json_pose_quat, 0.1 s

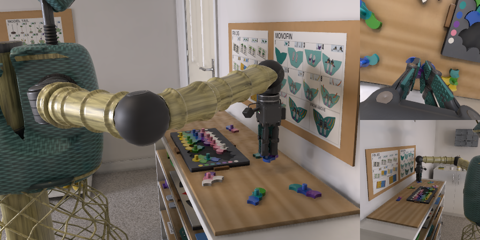R 725 -377 85, 0 0 -100, 5 100 0, 12. Base. Camera 329 -1420 479, 12 96 -26, 99 -13 -5
{"arm": {"position": [0.725, -0.377, 0.085], "rotation": [0.002, -0.024, -1.000, 0.000], "gripper": 0.012}, "base": [0.000, 0.000, 0.000]}

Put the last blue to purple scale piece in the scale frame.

{"arm": {"position": [0.697, -0.333, 0.092], "rotation": [0.002, -0.007, -1.000, -0.001], "gripper": 0.000}}
